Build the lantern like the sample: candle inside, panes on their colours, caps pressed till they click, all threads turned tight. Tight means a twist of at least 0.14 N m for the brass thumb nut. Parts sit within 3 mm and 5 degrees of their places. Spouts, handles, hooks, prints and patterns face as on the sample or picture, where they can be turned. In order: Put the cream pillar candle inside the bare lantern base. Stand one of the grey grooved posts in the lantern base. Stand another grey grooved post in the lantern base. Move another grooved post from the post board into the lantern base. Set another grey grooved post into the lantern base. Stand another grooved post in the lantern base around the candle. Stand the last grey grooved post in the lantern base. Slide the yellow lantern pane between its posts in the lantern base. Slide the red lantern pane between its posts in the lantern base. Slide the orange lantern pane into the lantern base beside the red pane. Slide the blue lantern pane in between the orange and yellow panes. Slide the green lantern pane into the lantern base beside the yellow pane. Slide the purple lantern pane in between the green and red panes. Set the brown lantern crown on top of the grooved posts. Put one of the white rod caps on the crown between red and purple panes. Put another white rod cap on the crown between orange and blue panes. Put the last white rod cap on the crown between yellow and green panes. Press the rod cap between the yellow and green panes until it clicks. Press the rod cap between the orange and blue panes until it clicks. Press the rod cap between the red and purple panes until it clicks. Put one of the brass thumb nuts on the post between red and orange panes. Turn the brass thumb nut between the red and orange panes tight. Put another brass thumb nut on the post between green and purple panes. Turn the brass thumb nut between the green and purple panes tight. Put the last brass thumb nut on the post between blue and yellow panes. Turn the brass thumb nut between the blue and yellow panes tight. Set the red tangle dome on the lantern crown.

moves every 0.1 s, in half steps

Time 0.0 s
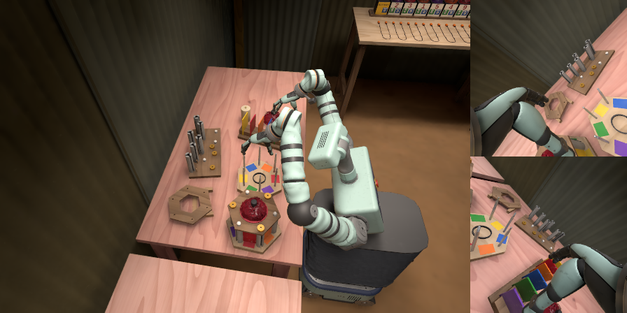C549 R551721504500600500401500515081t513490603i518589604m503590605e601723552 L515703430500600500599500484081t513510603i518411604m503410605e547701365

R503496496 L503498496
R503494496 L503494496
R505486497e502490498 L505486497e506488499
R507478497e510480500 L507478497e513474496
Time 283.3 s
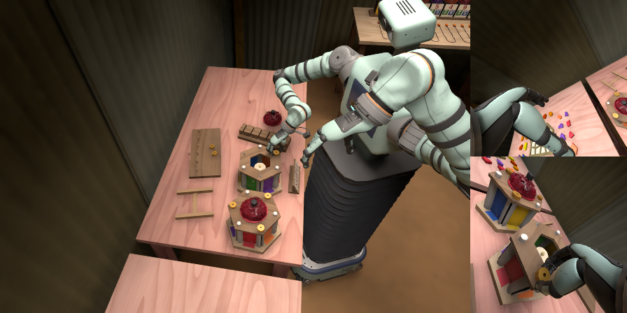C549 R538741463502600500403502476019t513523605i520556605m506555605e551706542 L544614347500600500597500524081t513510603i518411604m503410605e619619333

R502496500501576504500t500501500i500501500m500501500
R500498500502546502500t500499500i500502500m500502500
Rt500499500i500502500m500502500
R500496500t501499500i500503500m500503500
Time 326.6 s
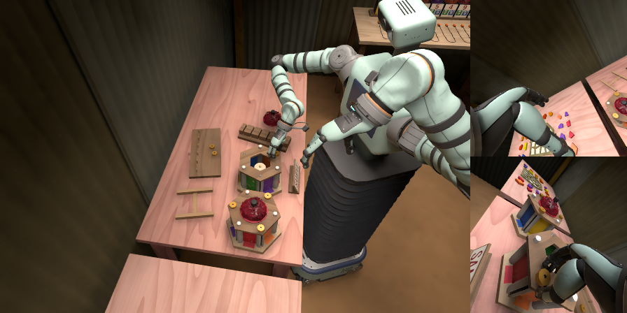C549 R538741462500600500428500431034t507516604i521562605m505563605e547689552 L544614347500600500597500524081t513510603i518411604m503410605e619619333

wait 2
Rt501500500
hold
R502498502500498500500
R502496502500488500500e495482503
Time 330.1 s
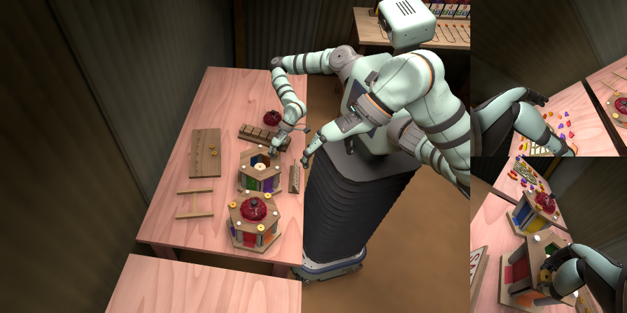C549 R538741461500600500422500437019t509523604i521552604m506557605e546690550 L544614347500600500597500524081t513510603i518411604m503410605e619619333

Rt498499500i500501500m501502500
Rt499499500i500502500m500502500
Rt500495500i500505501m500504500
Rt503491500i500511501m499507500
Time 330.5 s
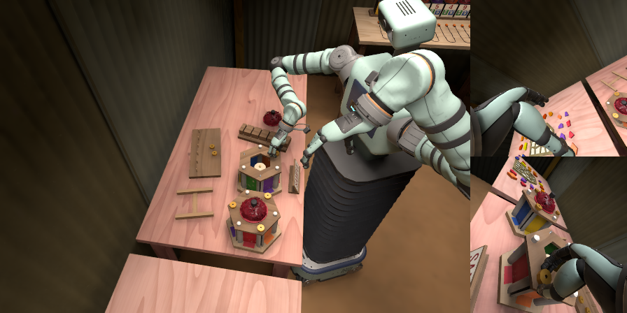C549 R538741462500600501422500437024t508520604i521555604m507559605e546690550 L544614347500600500597500524081t513510603i518411604m503410605e619619333

Rt504493500i499511501m499505500
Rt504497500i499506500
hold
hold
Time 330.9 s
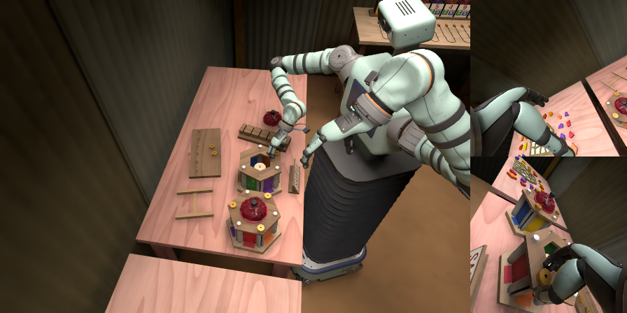C549 R538742462500600501422500437037t512514604i520564605m506564605e546690550 L544614347500600500597500524081t513510603i518411604m503410605e619619333

Rt501500501
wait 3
R502496500500502500500
R502488500500514500500
R500476502500526502500
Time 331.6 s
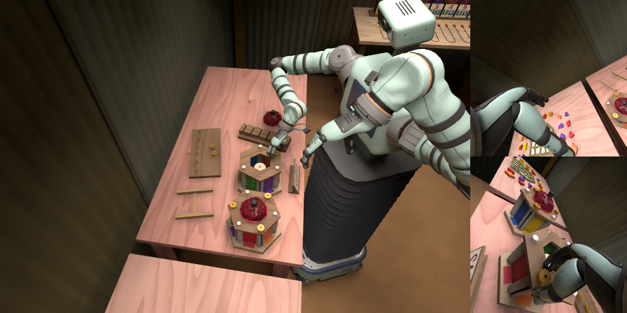C549 R538741462500600500419500441037t512514605i520564605m506564605e546691549 L544614347500600500597500524081t513510603i518411604m503410605e619619333

R495460505
R486450508500500500500
R460456519500488498500
R431466532500482500500
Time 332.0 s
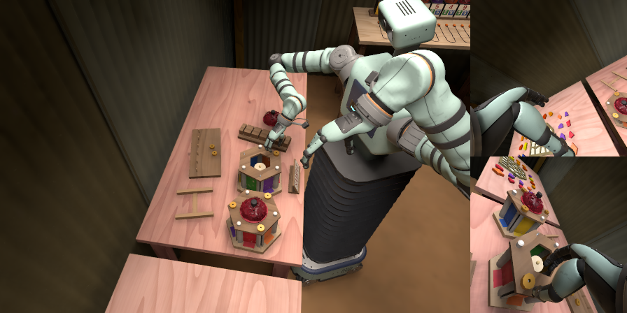C549 R535733463500600500416500445037t512514605i520564605m506564605e544685551 L544614347500600500597500524081t513510603i518411604m503410605e619619333

R411482540500482500500
R404498545500484500500
R404510545498486502500
R404516543498488502500
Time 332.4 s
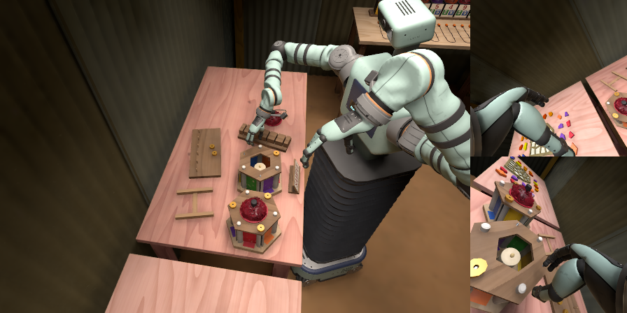C549 R513731473501600500425501434037t512514605i520564605m506564605e548676559 L544614347500600500597500524081t513510603i518411604m503410605e619619333

R407520541500488502500
R407524541500490502500
R407528541500490502500
R409532542502492502500
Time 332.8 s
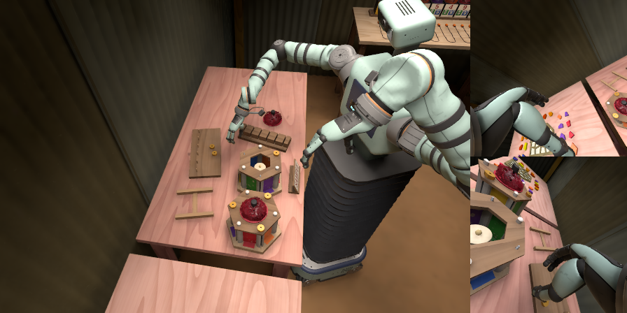C549 R492737482501600500431500428037t512514605i520564605m506564605e547675559 L544614347500600500597500524081t513510603i518411604m503410605e619619333

R413540540502492502500
R418548537500492500500
R427562533500492500500
R436572528502494502500
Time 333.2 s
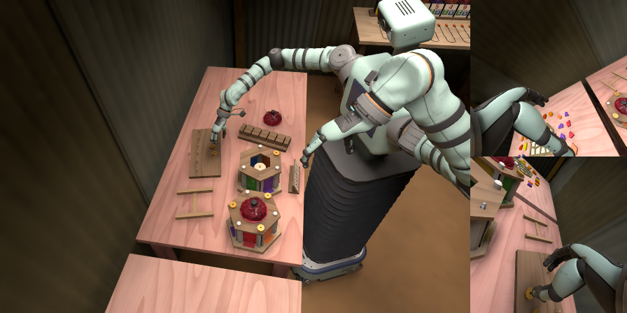C549 R473748490501600499435500424037t512514605i520564605m506564605e543682550 L544614347500600500597500524081t513510603i518411604m503410605e619619333

R456578518502494502500
R478578510
R493560505
R504538501
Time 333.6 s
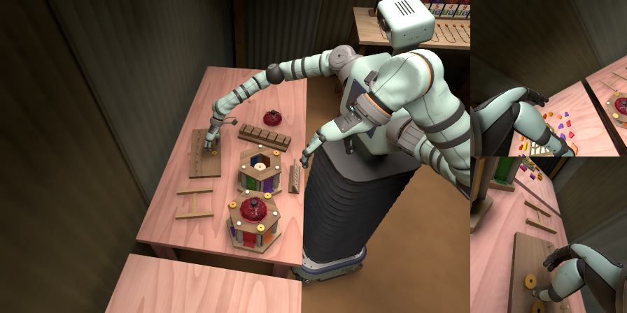C549 R465764493500600500437500423037t512514605i520564605m506564605e541694539 L544614347500600500597500524081t513510603i518411604m503410605e619619333

R507518497
hold
hold
hold
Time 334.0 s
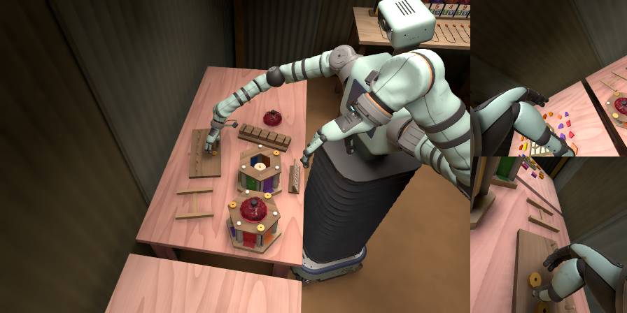C549 R466766493500600500437500423037t512514605i520564605m506564605e542695537 L544614347500600500597500524081t513510603i518411604m503410605e619619333

hold
hold
hold
R502494500
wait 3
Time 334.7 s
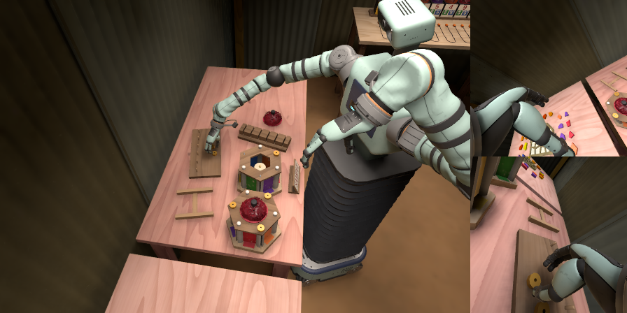C549 R466766493500600500437500423037t512514605i520564605m506564605e541695537 L544614347500600500597500524081t513510603i518411604m503410605e619619333

R502504498500498500500
R502512498
R502522500
R504528501t500504500i500498501m500497500
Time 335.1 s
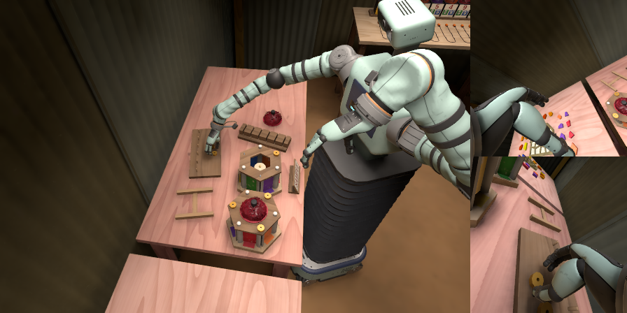C549 R466769493500600500437500422037t512514605i520564605m506564605e541697535 L544614347500600500597500524081t513510603i518411604m503410605e619619333

R504522501t500506500i500496501m500495500
R502514500i500495500m500495500
R502506500t500506500i500493500m500495500
R502500500t500506500i500493500m500495500
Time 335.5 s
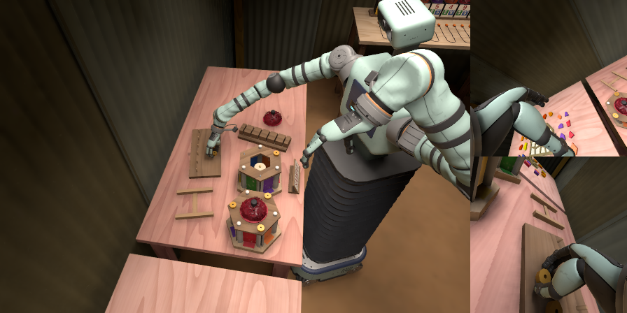C549 R466774493500600500437500422028t513519605i520560606m506560605e542700532 L544614347500600500597500524081t513510603i518411604m503410605e619619333

Rt500505500i500494500m500495500
Rt500500499i500493500m500495500
Rt500503499i500497499m499499499
Rt501509498i499497499m499498499
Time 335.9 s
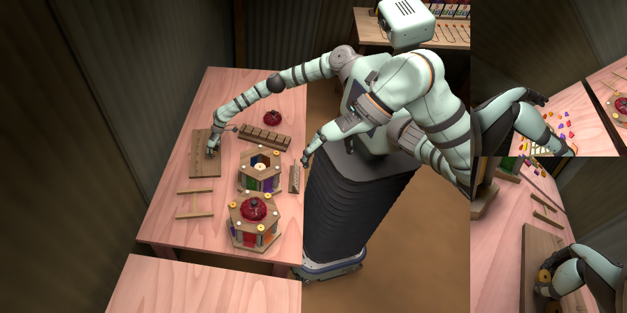C549 R466774493500600500437500422021t513521605i521553606m506555606e542700531 L544614347500600500597500524081t513510603i518411604m503410605e619619333

Rt501514496i499497498m499497498
Ri499496498m500496498
R502494500t501512497i499494498m500494498
R504486501500496500500i499493498
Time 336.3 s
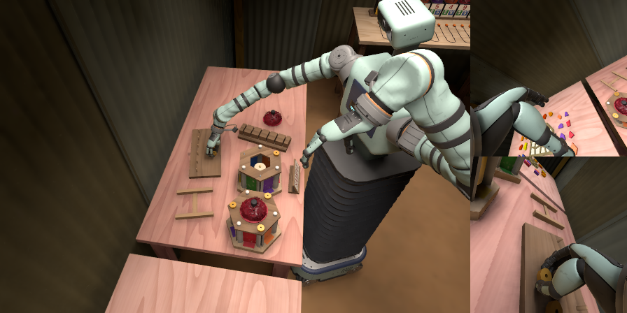C549 R466774493500600500437500422019t513524604i520554605m505556605e542699531 L544614347500600500597500524081t513510603i518411604m503410605e619619333

R504474501500492500500t500510498
R504458499500482500500t500511497
R507448495500472500500
R512444492500466500500
